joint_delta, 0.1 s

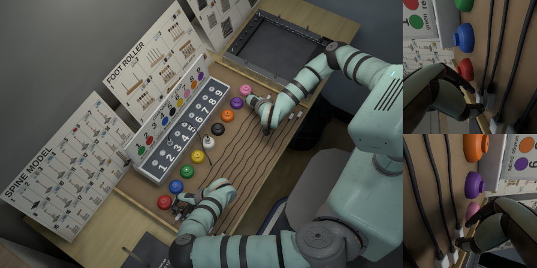R joints 52 44 -80 105 50 -125 105, 458 -250 30, 3 -70 -71, 100 4 0, 12, tips 12 22 105, 13 57 105, 5 37 62. L joints 70 49 -106 107 55 -113 117, 455 282 30, 5 70 -71, -100 6 0, 12, tips 13 -22 104, 13 -57 105, 6 -37 62. Torso joints 277. Base. Camera 161 461 1273, 29 -34 -90, -83 -56 -5

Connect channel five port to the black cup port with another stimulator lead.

R498495494490489511499500t500500499i500500500m500500500 L493494497490488506500501t500500500i500500500m500500500 B500500500
